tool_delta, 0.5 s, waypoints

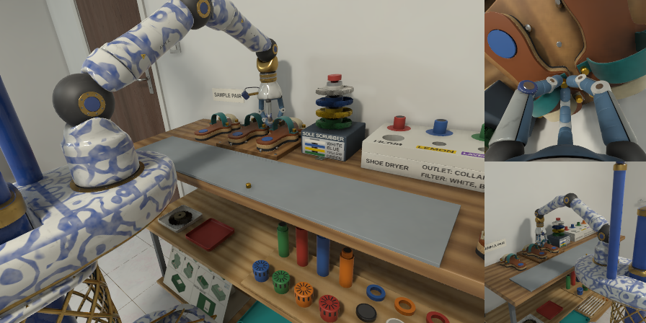R 77 299 1022, 0 100 1, 21 -1 98, 10, tips 0 -13 147, 10 5 145, -13 8 147. Base. Camera 370, -4 40 92, 99 10 0

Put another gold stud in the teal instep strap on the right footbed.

R500500506500500500490t500503499i499499499m502497499 B500500500
